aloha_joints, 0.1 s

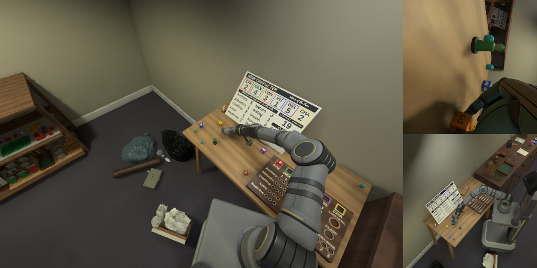R joints 18 73 40 77 -140 -24 9, 604 215 766, 66 25 -71, -35 94 0, 11, tips 13 22 104, 12 55 106, 6 36 62. Torso joints 519. Base. Camera 11 182 1484, 58 19 -80, 31 -95 0
[0.315, 1.272, 0.703, 1.347, -2.443, -0.425, 0.149, 0.13, 0.013, 0.022, 0.104, 0.012, 0.055, 0.106, 0.006, 0.036, 0.062, 0.519, 0.000, 0.000, 0.000]

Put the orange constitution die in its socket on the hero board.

[0.314, 1.270, 0.703, 1.347, -2.442, -0.425, 0.150, 0.00, 0.014, 0.031, 0.102, 0.015, 0.046, 0.103, 0.006, 0.036, 0.059, 0.519, 0.000, 0.000, 0.000]
